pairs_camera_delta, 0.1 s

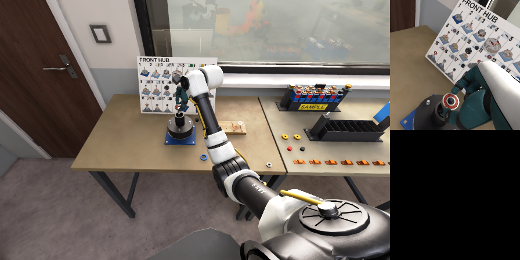R -67 -107 730, -32 69 65, -38 -72 59, 16, tips 15 25 124, 15 68 126, 6 44 68, -10 41 60, -21 40 54. Base. Head -27 46. Camera 653, 0 -68 -73

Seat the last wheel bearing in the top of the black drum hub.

position x=-1 y=+2 z=+3 grip=-15 thumb thumb_x=+1 thumb_y=+5 thumb_z=-1 index index_x=+1 index_y=-5 index_z=-1 middle middle_x=+0 middle_y=+0 middle_z=+0 ring ring_x=+0 ring_y=+0 ring_z=+0 little little_x=+0 little_y=+0 little_z=+0 | base forward=+0 left=+0 turn_left=+0.0
